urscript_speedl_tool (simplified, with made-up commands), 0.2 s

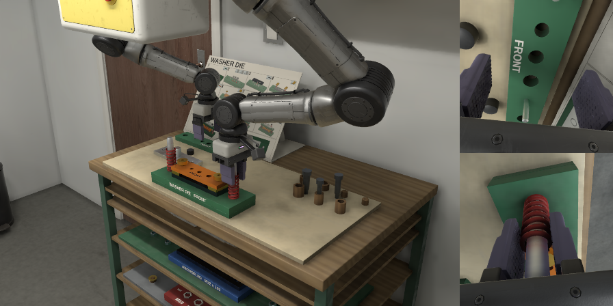R 3 530 1091, 0 100 0, -69 0 -72, 28. L -75 565 1501, 0 100 0, 69 0 72, 82. Base. Camera 635, 0 39 92, 100 1 0

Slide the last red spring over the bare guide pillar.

right: speedl(in_tool([0.000, 0.000, 0.000, 0.00, 0.00, 0.00]), a=5)
right: rq_move(139)
left: speedl(in_tool([0.000, 0.000, 0.000, 0.00, 0.00, 0.00]), a=5)
left: rq_move(32)
set_base([0.000, 0.000, 0.00])
